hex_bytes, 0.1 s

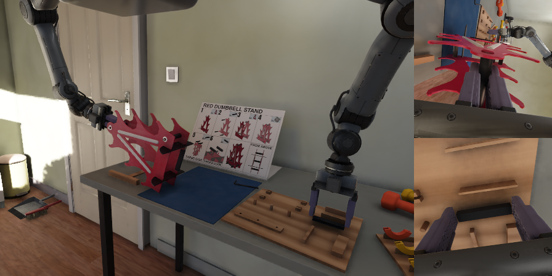R 351 367 655, -8 99 -11, 82 0 -57, 80. L -323 206 994, 89 30 -35, 25 -95 -17, 14. Base. Camera 400, 1 24 97, 100 -4 0

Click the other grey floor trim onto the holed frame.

8098047AE8048747FD2BC800800800800800800FFF800800800
